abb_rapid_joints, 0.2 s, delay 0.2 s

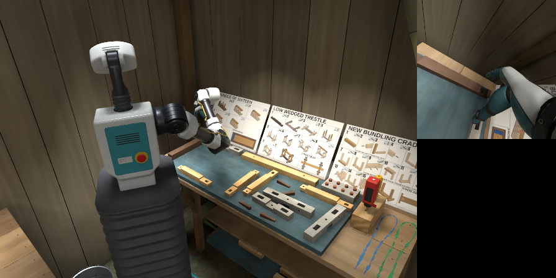R joints 28 39 97 53 -89 -17, 521 -390 194, -2 -2 -100, 90 44 -3, 96, tips 15 -12 123, 24 105 124, 6 106 125, -10 40 66, -21 39 60. Torso joints 422. Base. Camera -1101 -81 960, 86 -18 -47, -24 -97 -7
MoveAbsJ [27.6,38.6,97.4,52.6,-89.1,-17.3], vmax, fine, tool0;
g_MoveTo 96.0;
Set_thumb [15.0,-12.3,123.0];
Set_index [24.1,105.4,124.4];
Set_middle [6.2,106.3,125.3];
Set_ring [-10.0,39.9,66.4];
Set_little [-21.1,39.1,59.8];
Set_torso [421.7];
Set_base [0.0,0.0,0.0];

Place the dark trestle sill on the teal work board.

MoveAbsJ [26.6,26.4,97.9,43.1,-89.6,-21.2], vmax, fine, tool0;
Set_thumb [14.9,-12.0,123.1];
Set_index [23.6,105.5,124.3];
Set_middle [5.4,106.3,125.3];
Set_ring [-10.1,39.9,66.5];
Set_little [-21.6,39.1,59.8];
